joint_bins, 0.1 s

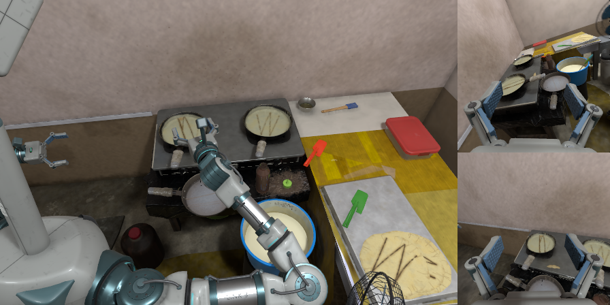R joints 90 64 -53 133 57 -33 -138, 536 -112 549, 69 72 -7, 72 -69 -3, 96. L joints -3 41 48 123 124 -70 110, 408 361 398, 59 -81 -7, -77 -53 -37, 96. Torso joints 149. Base. Camera 3 -506 1133, 60 31 -74, 40 -91 -6

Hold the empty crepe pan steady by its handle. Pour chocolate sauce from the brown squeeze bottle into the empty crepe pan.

123 130 128 129 122 130 130 255 127 129 126 128 126 129 128 255 128 128 128 128
